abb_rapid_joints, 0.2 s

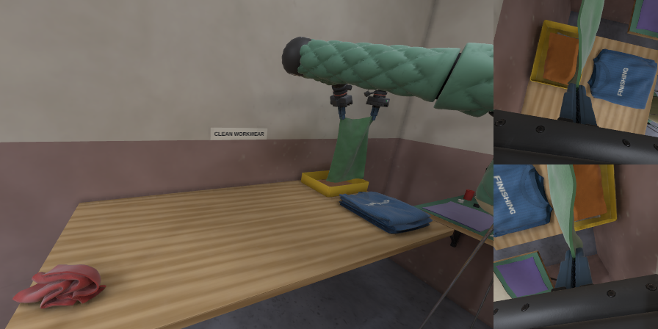R joints 106 50 -100 97 96 -87 -44, 840 -308 476, 8 0 -100, 100 0 8, 3. L joints 102 28 -97 93 107 -63 -28, 840 -63 476, 8 -42 -90, -100 -2 -8, 3. Torso joints 833. Base. Camera -82 925 531, 87 -40 -28, -40 -91 7
T_ROB_R: MoveAbsJ [105.5,50.4,-99.8,96.8,96.1,-87.4,-44.2], vmax, fine, tool0;
T_ROB_R: g_MoveTo 2.8;
T_ROB_L: MoveAbsJ [101.8,27.7,-96.7,92.5,107.1,-63.3,-27.7], vmax, fine, tool0;
T_ROB_L: g_MoveTo 2.6;
Set_torso [833.4];
Set_base [0.0,0.0,0.0];

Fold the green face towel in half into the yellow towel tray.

T_ROB_R: MoveAbsJ [105.2,51.1,-99.7,96.0,95.5,-87.4,-45.4], vmax, fine, tool0;
T_ROB_R: g_MoveTo 1.6;
T_ROB_L: MoveAbsJ [101.4,26.4,-96.6,91.4,106.5,-62.9,-27.4], vmax, fine, tool0;
T_ROB_L: g_MoveTo 2.3;
